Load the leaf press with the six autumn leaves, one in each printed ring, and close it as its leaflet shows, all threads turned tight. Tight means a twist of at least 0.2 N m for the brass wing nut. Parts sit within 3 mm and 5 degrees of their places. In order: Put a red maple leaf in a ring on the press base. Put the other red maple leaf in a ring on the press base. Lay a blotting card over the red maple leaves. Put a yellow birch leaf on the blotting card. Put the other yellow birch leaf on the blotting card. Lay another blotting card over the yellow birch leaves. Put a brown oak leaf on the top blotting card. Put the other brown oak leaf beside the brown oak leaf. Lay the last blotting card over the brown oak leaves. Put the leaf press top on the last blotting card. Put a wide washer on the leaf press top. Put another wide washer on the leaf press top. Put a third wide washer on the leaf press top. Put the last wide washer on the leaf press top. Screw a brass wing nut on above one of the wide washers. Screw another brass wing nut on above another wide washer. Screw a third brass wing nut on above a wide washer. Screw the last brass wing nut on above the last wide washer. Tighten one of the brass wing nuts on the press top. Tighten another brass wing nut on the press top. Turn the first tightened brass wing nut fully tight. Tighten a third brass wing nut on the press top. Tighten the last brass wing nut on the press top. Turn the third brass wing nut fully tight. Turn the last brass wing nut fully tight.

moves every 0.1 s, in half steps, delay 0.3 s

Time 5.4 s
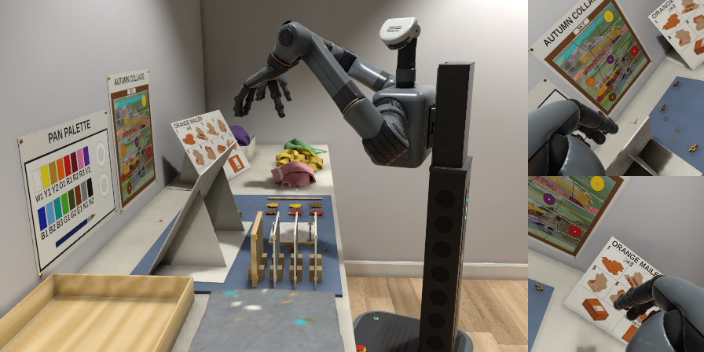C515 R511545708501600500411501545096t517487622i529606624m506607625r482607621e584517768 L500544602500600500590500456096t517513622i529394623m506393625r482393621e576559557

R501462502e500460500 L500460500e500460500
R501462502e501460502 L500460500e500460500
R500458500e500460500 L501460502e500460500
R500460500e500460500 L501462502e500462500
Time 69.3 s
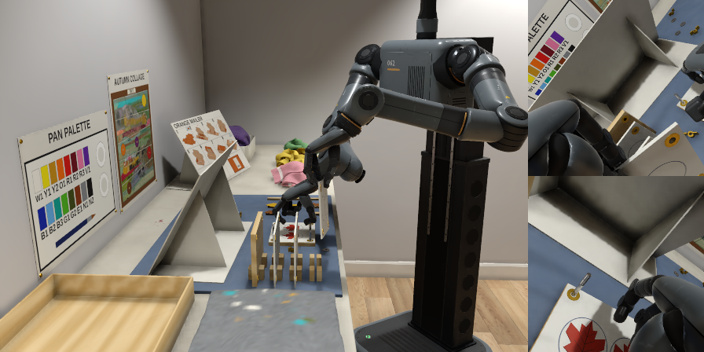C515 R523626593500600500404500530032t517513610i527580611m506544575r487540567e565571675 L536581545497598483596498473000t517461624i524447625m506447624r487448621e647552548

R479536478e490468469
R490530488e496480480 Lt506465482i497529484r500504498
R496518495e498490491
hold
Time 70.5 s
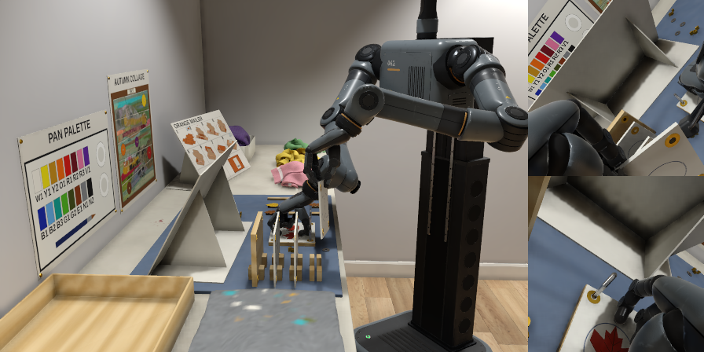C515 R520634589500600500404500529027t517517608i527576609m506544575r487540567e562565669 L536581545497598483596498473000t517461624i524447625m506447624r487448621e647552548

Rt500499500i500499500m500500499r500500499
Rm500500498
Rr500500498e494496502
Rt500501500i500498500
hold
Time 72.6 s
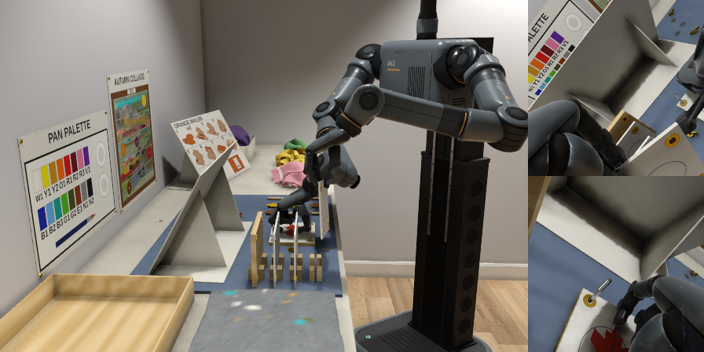C515 R520630589500600500404500528025t517518608i526574609m506544573r487540565e556561670 L536581545497598483596498473000t517461624i524447625m506447624r487448621e647552548

hold
hold
R502518499500498500500
R502534499500496500500 Li497529484r500505498
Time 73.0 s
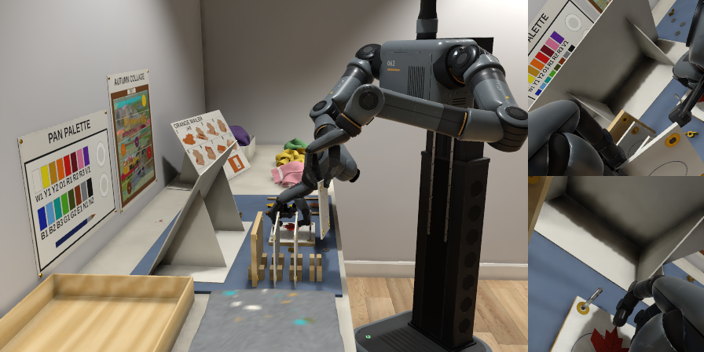C515 R519627589500600500404500527025t517518608i526574609m506544573r487540565e554560672 L536581545497598483596498473000t517461624i524447625m506447625r487447621e647552548

R503536500
R500526500
R500512500
hold
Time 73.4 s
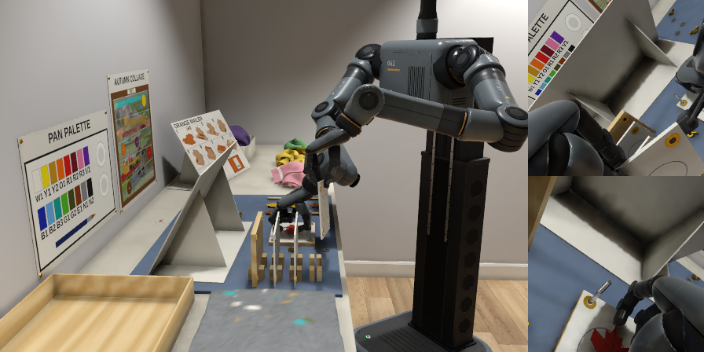C515 R520632589500600500403500525025t517518608i526574609m506544573r487540565e556561670 L536581545497598483596498473000t517461624i524447625m506447625r487447621e647552548

R501500502
hold
Rm500500499
R500500500t500501500i500499500m500500499
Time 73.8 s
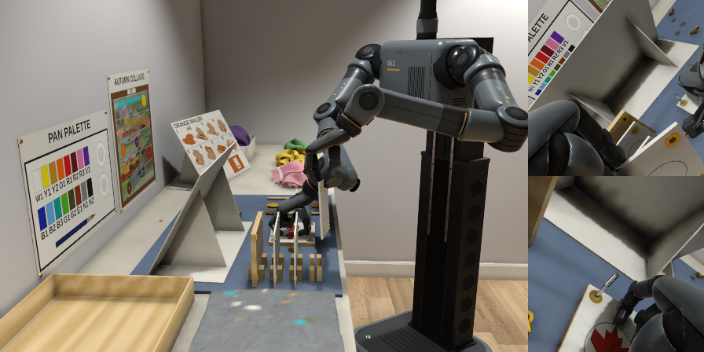C515 R520634589500600500403500525025t517518608i526574609m506544573r487540565e557562670 L536581545497598483596498473000t517461624i524447625m506447625r487448621e647552548

Rt500499500i500501500m500500501
Rt500498500i500502500m500500501
hold
hold
Ri500501500
Ri500501500
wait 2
R500490500
R500478500500498500500
R500458506500496500500r500500501e473490521
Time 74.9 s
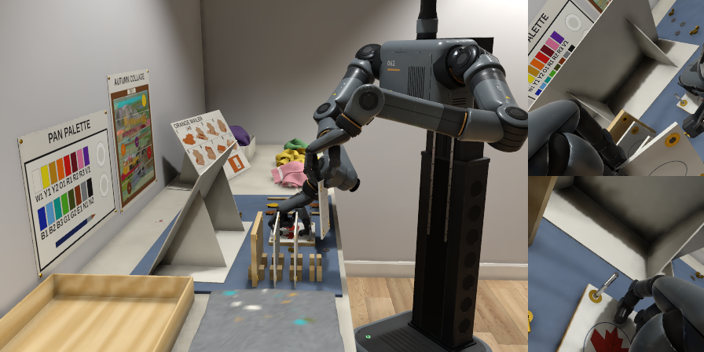C515 R520634589500600500403500525028t517516608i527576609m506544573r487540565e557562670 L536581545497598483596498473000t517461624i524447625m506447625r487448621e647552548

R500444518500490500500m500500501e460490539
R501448544500474500500r500500502e446498578
R503462571500460500500m500500501e440502614 L500500506
R503474590500452500500m500500501e443496633 L502498524490508501500
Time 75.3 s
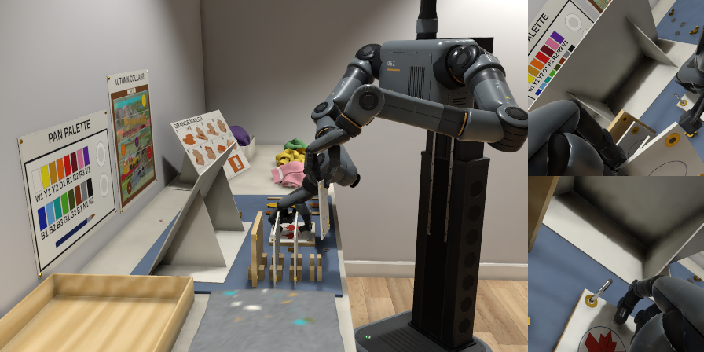C515 R520629589500600500403500524028t517516608i527576609m506544573r487540565e554561672 L536581545497598483596498473000t517461624i524447625m506447625r487448621e647552548

R505482595502450499500 L502496546481518503500t506466483r500504498
R505490595502450499500 L503496566473526502500
R507496594502450499500 L507496579467532502500
R507500594502450499500e487458627 L507496586466536503500
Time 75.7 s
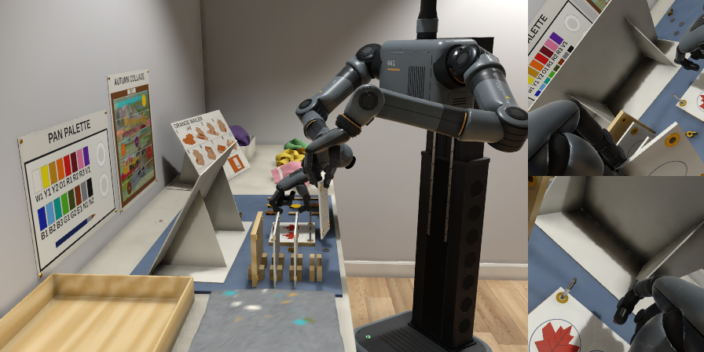C515 R520619605499600499400499493028t517516608i527576609m506544575r487540566e540559701 L536581548496598478595497469000t517461624i524447625m506447625r487448621e648552548

R507504594502450499500e496448622 L506498587464536504500
R505508595502450499500e507444615 L505500583464536504500
R504512594502450499500e516442608 L504502573466536503500
R504516591502450499500e522440597 L504508560464536501500
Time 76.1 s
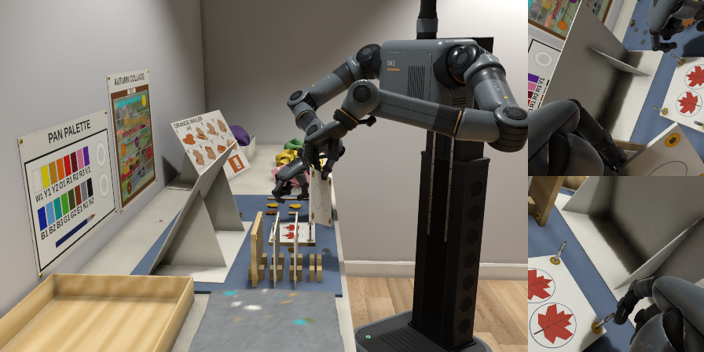C515 R521618625499600500409499458028t517516608i527576609m506544575r487540567e537551728 L537580564486590458585490449000t517461624i524447625m506447625r487447621e647553548

R506518590499450498500e527436587 L503514550464536501500
R504522588499452498500e527436572 L501518538466536503500
R502526582502456499500 L502522530466536503500
R502526564502464499500 L502522527464536504500
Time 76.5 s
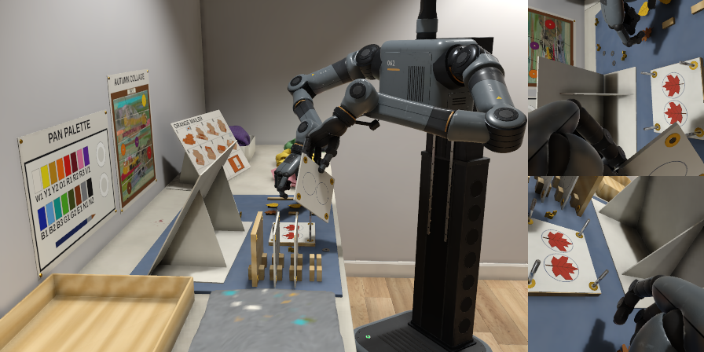C515 R522621644499600500431500428028t517516608i527576609m506544575r487540567e541538749 L537580578470575441569475433000t517461624i524447625m506447625r487447621e644553549

R502524546500474497500 L502524524464536504500
R500514524499486498500 L502524524466536503500
R499504508 L502524524466536503500
L502522524464536504500
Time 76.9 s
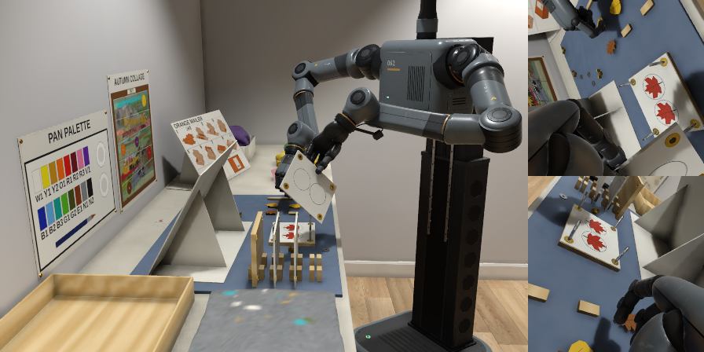C515 R523626660499600500456500410028t517516608i527576609m506544575r487540567e545530758 L537584585451557434551457425000t517461624i524447625m506447625r487447621e643553549

L502522524463536503500
L501524523464536501500
L501524520466536503500
L503524516464536504500
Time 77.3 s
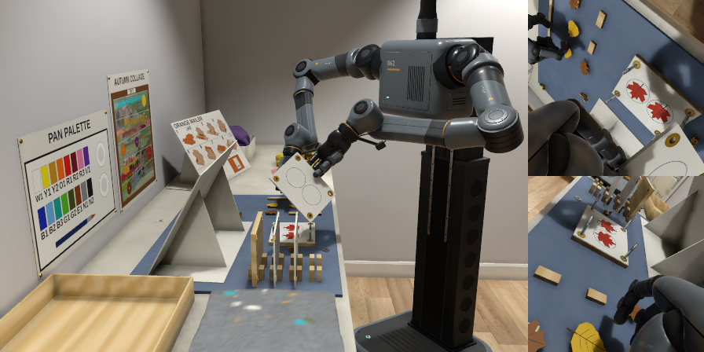C515 R523627662500600499459499409028t517516608i527576609m506544575r487540567e546530758 L537589590433538437532438428000t517461624i524447625m506447625r487447621e643553549

R500500500 L503526513464536504500
L502528506466536503500
L503528500464538501500
L502530496464536501500
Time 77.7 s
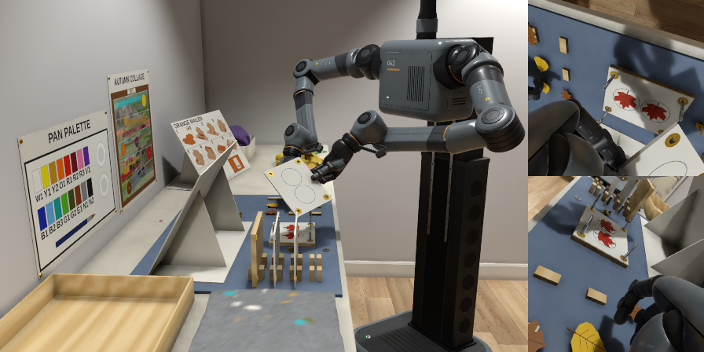C515 R523627662500600500459499409028t517516608i527576609m506544575r487540567e545530758 L537593594418523447518423439000t517461624i524447625m506447625r487447621e643552548

L502530496464536504500
L502530496464536504500
L502530493466536503500
L500532494466534503500
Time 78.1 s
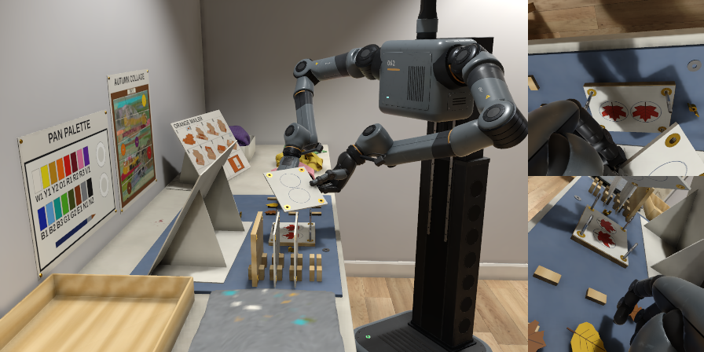C515 R523627662500600500459499409028t517516608i527576609m506544575r487540567e545530758 L537599596405508470504408461000t517461624i524447625m506447625r487447621e644549547

L500536494466530503500
L500542497472518501500
L500544500479508500500
L501528502489502499500
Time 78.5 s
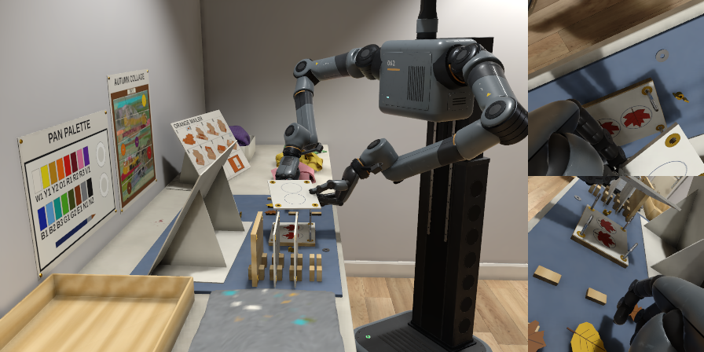C515 R523627662500600500459499409028t517516608i527576609m506544575r487540567e546530758 L537606595400501494500401486000t517461624i524447625m506447625r487447621e645547546

L503510500
L502502499500498500500
L500500500
hold
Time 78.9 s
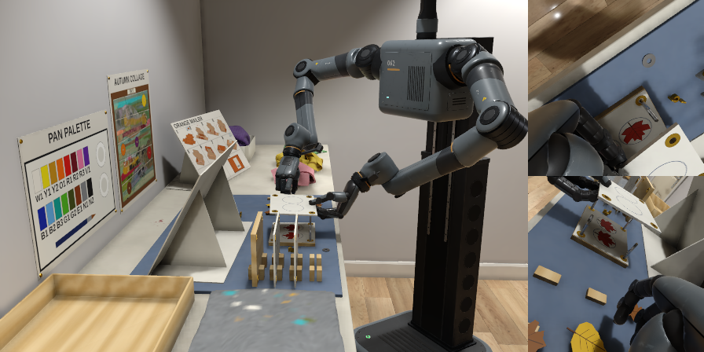C515 R523627662500600500459500409028t517516608i527576609m506544575r487540567e546530758 L537613596400500500500400500000t517461624i524447625m506447625r487447621e643550547

hold
hold
R514518488 L500502500499502498500
R526534475502500499500 L500506500498504494500
R523538478 L499508498496504493500
